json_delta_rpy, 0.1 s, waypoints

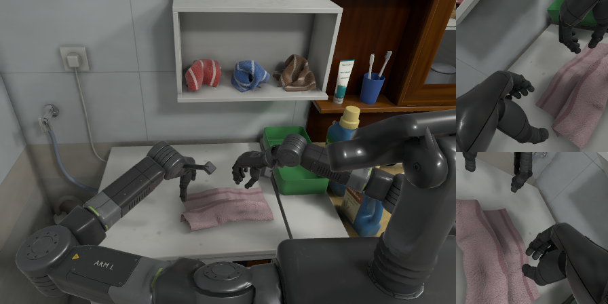R 567 131 87, 12 13 -98, 59 79 17, 16, tips 15 32 124, 21 62 125, 4 62 125, -12 63 122, -28 65 109. L 512 302 120, 9 -2 -100, -97 20 -9, 73, tips 15 -3 124, 21 -90 126, 4 -91 125, -12 -92 121, -27 -92 108. Base. Camera -252 249 786, 81 -7 -58, -6 -100 3

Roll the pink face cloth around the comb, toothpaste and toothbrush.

{"right": {"position": {"x": 28.0, "y": 9.7, "z": -18.6}, "rotation": {"roll": -5.6, "pitch": 4.9, "yaw": 11.7}, "thumb": {"thumb_x": -0.2, "thumb_y": 0.0, "thumb_z": 0.6}, "index": {"index_x": -0.2, "index_y": 0.4, "index_z": -0.3}, "middle": {"middle_x": 0.0, "middle_y": 0.9, "middle_z": 0.3}, "ring": {"ring_x": 0.0, "ring_y": -0.1, "ring_z": 0.0}, "little": {"little_x": 0.1, "little_y": -0.1, "little_z": 0.0}}, "left": {"position": {"x": 0.4, "y": 0.9, "z": -0.3}, "thumb": {"thumb_x": -0.2, "thumb_y": 0.6, "thumb_z": 0.0}, "index": {"index_x": -0.1, "index_y": 0.9, "index_z": -0.1}, "middle": {"middle_x": 0.0, "middle_y": 0.2, "middle_z": 0.0}, "ring": {"ring_x": -0.1, "ring_y": -0.6, "ring_z": 0.2}, "little": {"little_x": -0.3, "little_y": -1.5, "little_z": -0.7}}, "base": {"forward": -0.2, "left": -0.3, "turn_left": 0.0}}
